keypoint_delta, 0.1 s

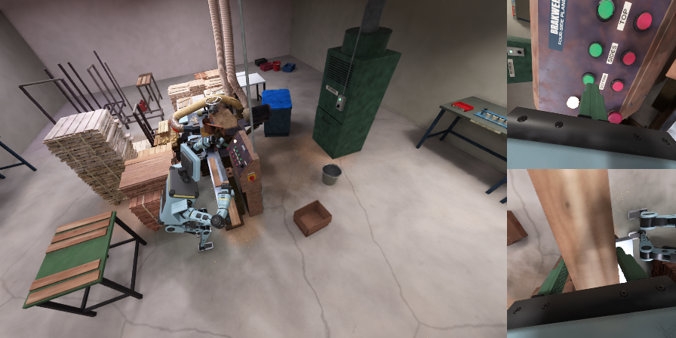R -343 1482 1044, 0 100 -1, -95 0 -31, 76. L -401 1343 1713, 73 65 23, -61 76 -21, 0. Base. Camera 1660, -6 71 70, 100 8 0

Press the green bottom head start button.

R500499500491500497509500503 L504503504497504499502498501 B500500500
